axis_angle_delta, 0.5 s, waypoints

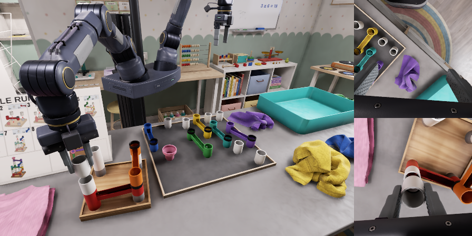R 402 -695 965, 1 1 -100, 33 94 1, 34. L 431 99 1178, 0 0 -100, 0 100 0, 110. Base. Camera 794 -842 1298, -48 72 -50, 83 56 1

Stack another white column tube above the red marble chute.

right position: 0.1 -0.2 -1.6; rotation: -0.97 -0.18 -0.16 0.3; gripper: 3.0
left position: 0.0 0.1 0.0; rotation: -0.49 0.86 -0.15 0.1
base: 0.0 0.0 0.0
